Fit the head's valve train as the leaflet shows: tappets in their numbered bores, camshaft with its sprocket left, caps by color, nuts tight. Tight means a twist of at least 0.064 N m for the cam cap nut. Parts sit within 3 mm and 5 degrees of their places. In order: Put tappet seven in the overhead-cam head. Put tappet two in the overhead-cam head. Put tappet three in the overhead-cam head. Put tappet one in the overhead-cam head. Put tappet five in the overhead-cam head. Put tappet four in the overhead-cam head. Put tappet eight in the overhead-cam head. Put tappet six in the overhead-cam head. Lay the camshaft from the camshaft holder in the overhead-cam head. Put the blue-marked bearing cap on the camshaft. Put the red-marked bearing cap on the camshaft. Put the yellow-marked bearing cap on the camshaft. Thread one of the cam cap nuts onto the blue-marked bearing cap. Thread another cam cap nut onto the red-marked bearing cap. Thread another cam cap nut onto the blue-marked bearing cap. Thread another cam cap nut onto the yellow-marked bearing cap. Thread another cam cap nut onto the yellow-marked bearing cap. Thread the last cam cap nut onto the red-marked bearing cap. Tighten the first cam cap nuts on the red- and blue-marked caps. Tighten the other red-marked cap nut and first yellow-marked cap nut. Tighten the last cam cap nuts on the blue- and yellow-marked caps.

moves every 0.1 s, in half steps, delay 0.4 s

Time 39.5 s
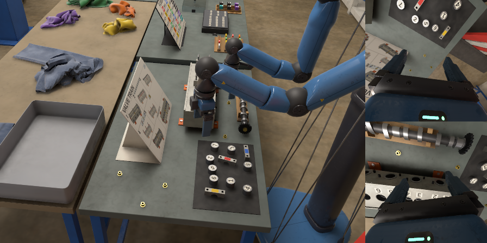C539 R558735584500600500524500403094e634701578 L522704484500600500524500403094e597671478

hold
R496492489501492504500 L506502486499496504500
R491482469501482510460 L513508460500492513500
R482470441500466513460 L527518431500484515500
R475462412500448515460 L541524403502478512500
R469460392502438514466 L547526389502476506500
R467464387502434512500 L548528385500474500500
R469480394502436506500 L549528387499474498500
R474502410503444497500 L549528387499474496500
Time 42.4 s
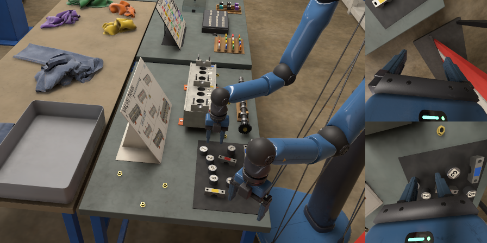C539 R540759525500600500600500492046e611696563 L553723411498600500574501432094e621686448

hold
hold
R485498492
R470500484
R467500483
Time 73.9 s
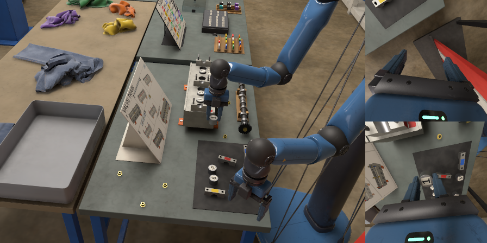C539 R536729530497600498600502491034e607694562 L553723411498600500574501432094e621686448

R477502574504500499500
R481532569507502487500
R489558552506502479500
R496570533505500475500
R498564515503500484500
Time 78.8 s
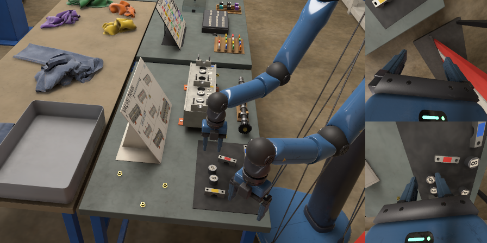C539 R536751500500600501600500491046e600687548 L553723411498600499574501432094e621686448

R498500501
hold
hold
hold
hold
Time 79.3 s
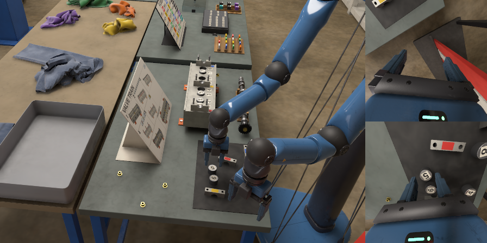C539 R538759492500600500600500491046e597683542 L553723411498600500574501432094e621686448

R500514500
R500530500
R500532500
R500528500
R502516499
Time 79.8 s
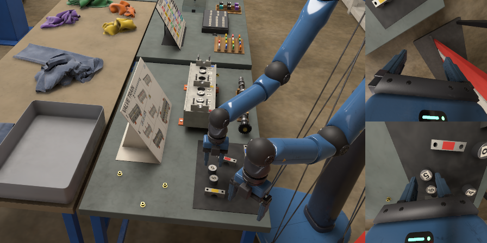C539 R537760491499600500600501491046e597683542 L553723411498600500574501432094e621686448

hold
hold
R501500502499500498481
hold
hold
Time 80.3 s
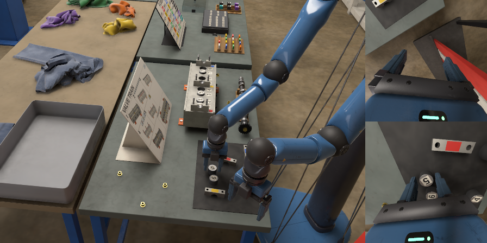C539 R537767491500600500600500491046e595680540 L553723411498600500574501432094e621686448

hold
hold
hold
hold
R500500500501500502490
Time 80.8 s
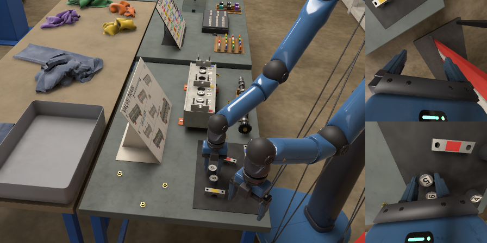C539 R537767491500600500600500491035e594680540 L553723411498600500574501432094e621686448

hold
hold
R499476511
R499450523
R497430551
R495422579
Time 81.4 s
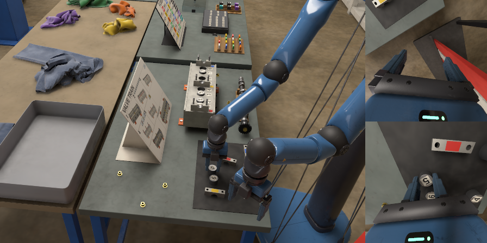C539 R537767491500600500600500491034e595680540 L553723411498600500574501432094e621686448

R496420595
R495422600
R494424602
R494424602
R493424600501500502500
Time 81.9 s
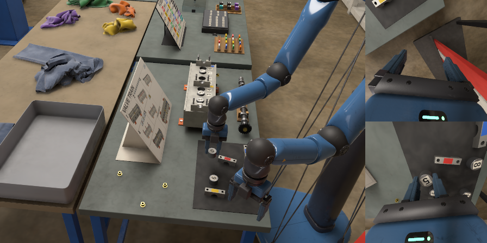C539 R536751505499600500600501491034e601688550 L553723411498600500574501432094e621686448

R491424599499500509500
R489426600495500518500
R489428600493500525500
R490444589497500524500
R491462578501500516500
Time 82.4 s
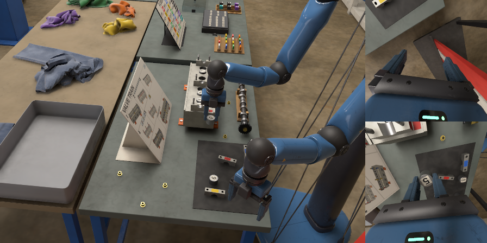C539 R535730532497600499600503491034e606694562 L553723411498600500574501432094e621686448

R491482580505500509500
R493494592
R494502609506500500500
R494504621508502500500
R494504628508502498500
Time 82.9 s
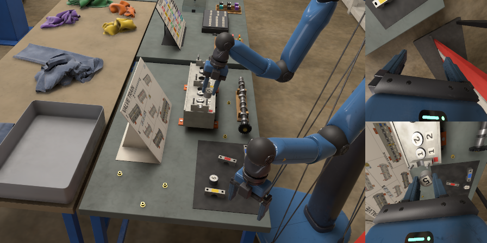C539 R532715556479598496598520491034e612697572 L554722411498600500574501432094e621686448

R494502628508500498500
R494504621507500496500
R495508611506502492500
R499520590503502489500
R500534569499500484500
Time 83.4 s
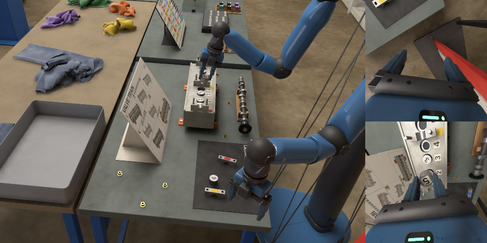C539 R530716588480598501598520492034e612697579 L553723411498600500574501432094e621686448

R502552546497500478500
R503566530495500478500
R503564516496500487500
R502550506
R501526502
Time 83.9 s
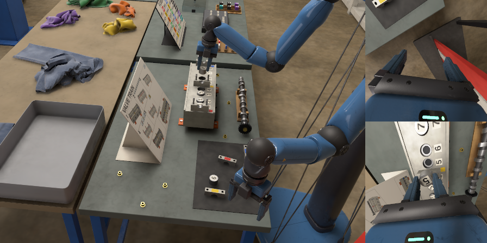C539 R530722613491600502599509492034e606694588 L553723411498600500574501432094e621686448

R502506499
hold
hold
R499506498
R499512496
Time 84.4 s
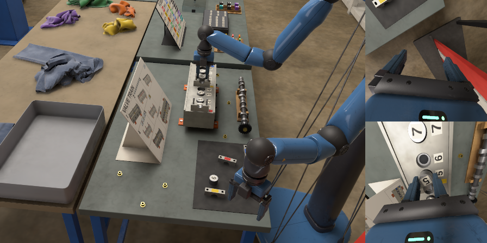C539 R530736616500600500600500491034e604693590 L553723411498600500574501432094e621686448

R501516496
R501516497
R502520499
R500522500
R500514500
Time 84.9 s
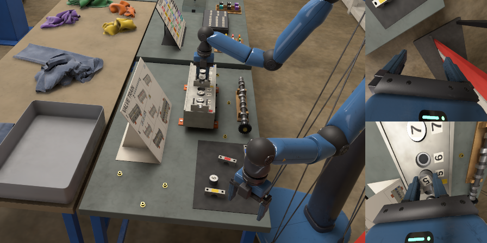C539 R530737615500600500600500491034e604693590 L553723411498600500574501432094e621686448

R500504500
hold
hold
R500500500500500500514
R500500500500500500512
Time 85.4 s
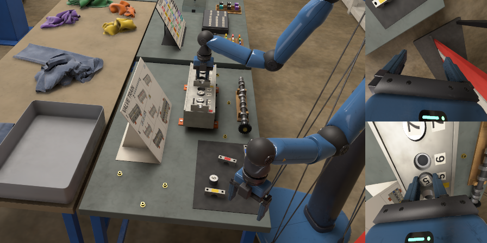C539 R530742615500600500600500491034e605694589 L553723411498600500574501432094e621686448

hold
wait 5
R500470500
R500440500501500502500
R499416498502500508500
R500406492505500515500
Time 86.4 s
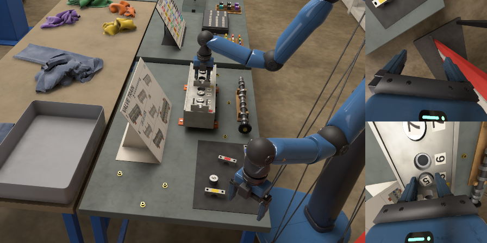C539 R530742615500600500600500491046e605694589 L553723411498600500574501432094e621686448

R504424478505500517500
R508452458505500515500
R515474426502500514500
R522488397497500511500
R530496380496500508500
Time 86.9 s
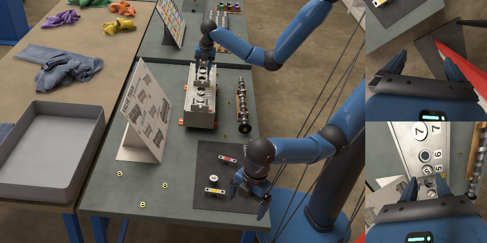C539 R530725614493600502599507491046e605694589 L553723411498600500574501432094e621686448

R532500375494498508500
R532502373493498504500
R532506373492500500500
R532512375491500497500
R534520374491500492500
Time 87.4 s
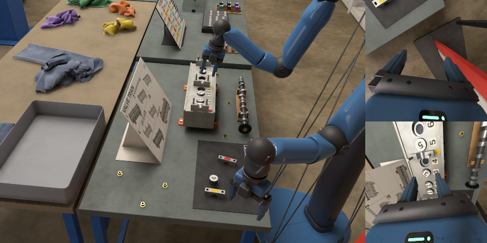C539 R534718596482598503598518491046e615698581 L553723411498600499574501432094e621686448

R535528376494500487500
R535536378497498484500
R536540380499498484500
R534542381503500482500
R535544382505500482500
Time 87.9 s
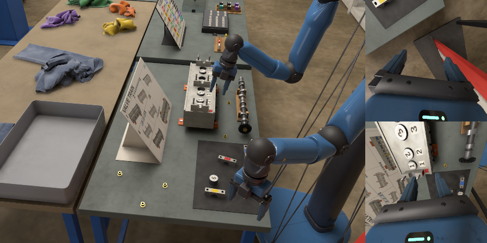C539 R544720558481598497598518491046e624700574 L553722411498600499574501432094e621686448

R535544382504500486500
R532544381502500493500
R532544381
R532544381
R532544381
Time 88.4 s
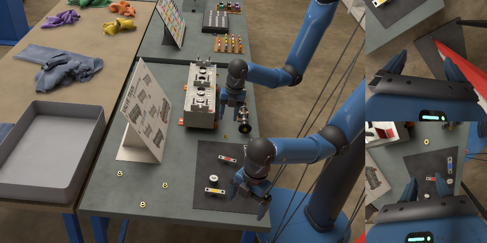C539 R553731525497600499600503491046e619698565 L553723411498600499574501432094e621686448

R530544380
R528544382
R528546393
R525548411
R517546440
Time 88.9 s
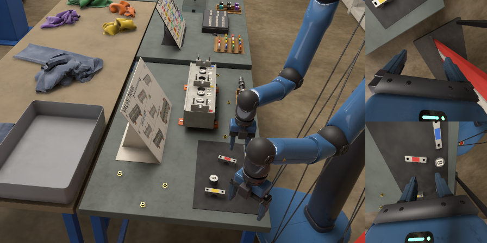C539 R562743493500600501600500491046e615694551 L553723411498600499574501432094e621686448

R509542468
R503526489
R499508498
hold
hold
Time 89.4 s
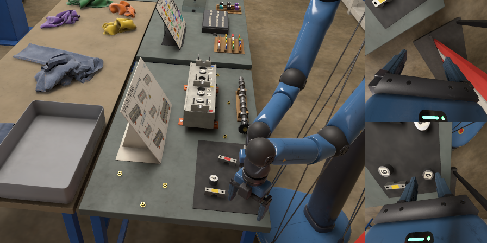C539 R568755468500600501600500492046e611685534 L553723410498600500574501432094e621686448

R500516500
R500530500
R501534502
R501528502
R500516500
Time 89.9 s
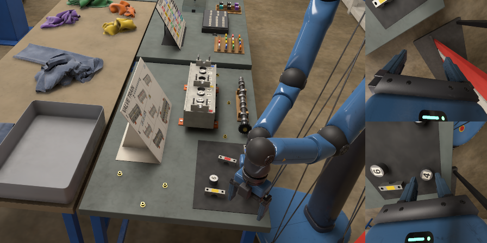C539 R569759466500600500600500491046e611684532 L553723411498600500574501432094e621686448

hold
hold
R503500501500500500481
hold
hold
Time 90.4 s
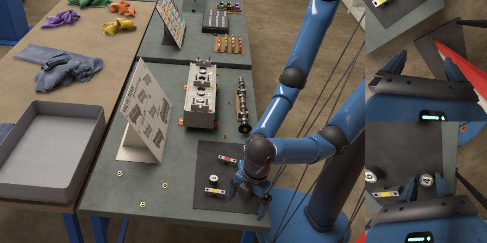C539 R569767466500600500600500491046e609682530 L553723411498600500574501432094e621686448

R500498500
hold
hold
hold
R500498500500500500490
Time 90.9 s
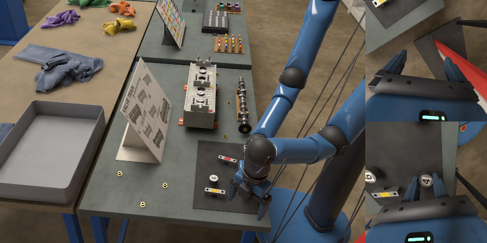C539 R569767466500600500600500491034e609682530 L553723411498600500574501432094e621686448

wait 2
R500500500
hold
R499496503
R496478514
R491458532
R482448564
R474446592
R469450608
R466452613
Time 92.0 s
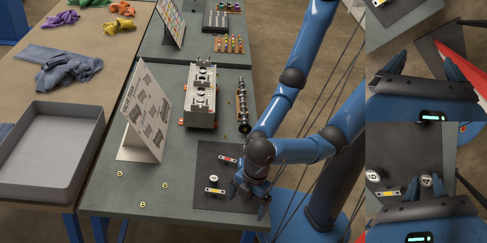C539 R568764468500600500600500492034e610683532 L553723410498600500574501432094e621686448

R466454613
R466454613
R466454613
R466452613
R467452615
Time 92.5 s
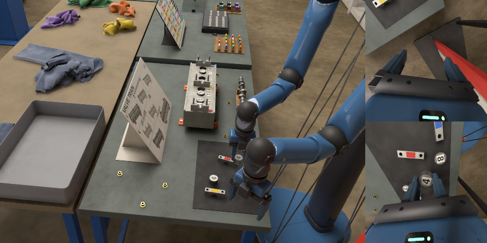C539 R562751491500600499600500491034e615694551 L553723411498600500574501432094e621686448

R467452615
R464454614500500506500
R461454611497500511500
R463454610498500515500
R465456603498500515500
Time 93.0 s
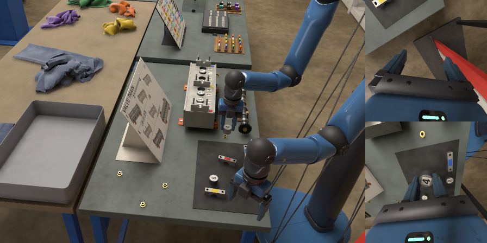C539 R551737525500600499600500491034e618698564 L553723411498600500574501432094e621686448

R472470586502500512500
R476486572
R476504579504500499500
R473516594504500492500
R469522608505500488500
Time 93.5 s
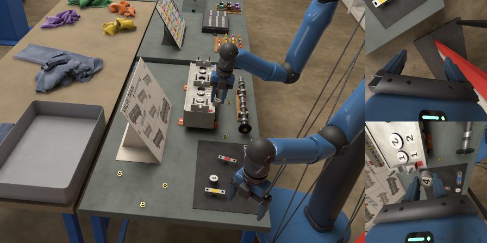C539 R542724554489599497599511491034e619699572 L553723411498600500574501432094e621686448

R467524615505500488500
R469526614503502489500
R472528605501502489500
R480528577
R488526548
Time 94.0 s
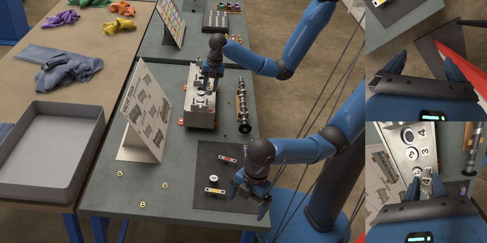C539 R534728579494600500599506492034e614698577 L553723411498600500574501432094e621686448

R494516521
hold
hold
hold
R501506504
